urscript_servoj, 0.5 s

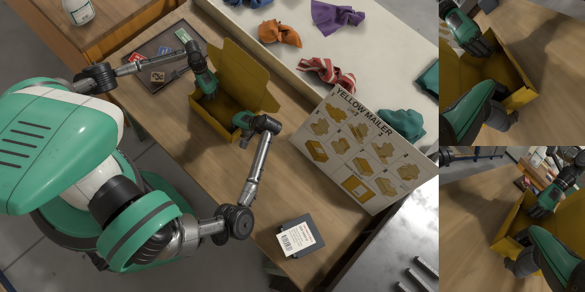R joints 45 27 -41 75 73 -81 -64, 508 -110 34, 0 -7 -100, -1 100 -7, 18, tips 16 31 123, 21 64 124, 4 64 124, -12 64 121, -28 65 109. L joints 47 22 -42 71 61 -84 -61, 525 120 20, 0 25 -97, -3 97 25, 15, tips 14 -33 122, 21 -62 123, 4 -63 123, -12 -63 120, -28 -65 109. Torso joints 310. Base. Camera 82 -346 1183, 27 20 -94, 71 -70 5
servoj([0.7880, 0.4633, -0.7239, 1.3149, 1.2817, -1.4064, -1.1139]) # right
rq_move(207) # right
set_thumb([0.016, 0.031, 0.123]) # right
set_index([0.021, 0.064, 0.124]) # right
set_middle([0.004, 0.064, 0.124]) # right
set_ring([-0.012, 0.064, 0.121]) # right
set_little([-0.028, 0.065, 0.109]) # right
servoj([0.8242, 0.3767, -0.7305, 1.2346, 1.0648, -1.4613, -1.0566]) # left
rq_move(215) # left
set_thumb([0.014, -0.033, 0.122]) # left
set_index([0.021, -0.062, 0.123]) # left
set_middle([0.004, -0.063, 0.123]) # left
set_ring([-0.012, -0.063, 0.120]) # left
set_little([-0.028, -0.065, 0.109]) # left
set_torso([0.310])
set_base([0.000, 0.000, 0.0000])

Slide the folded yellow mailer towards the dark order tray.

servoj([0.7934, 0.4903, -0.6650, 1.3626, 1.3558, -1.4464, -1.1058]) # right
rq_move(193) # right
set_thumb([0.015, 0.027, 0.124]) # right
set_index([0.021, 0.066, 0.125]) # right
set_middle([0.004, 0.066, 0.125]) # right
set_ring([-0.012, 0.066, 0.122]) # right
set_little([-0.028, 0.069, 0.109]) # right
servoj([0.8097, 0.4118, -0.6486, 1.2861, 1.1668, -1.4881, -1.0815]) # left
rq_move(213) # left
set_thumb([0.014, -0.030, 0.123]) # left
set_index([0.021, -0.059, 0.123]) # left
set_ring([-0.012, -0.064, 0.120]) # left
set_little([-0.028, -0.066, 0.109]) # left
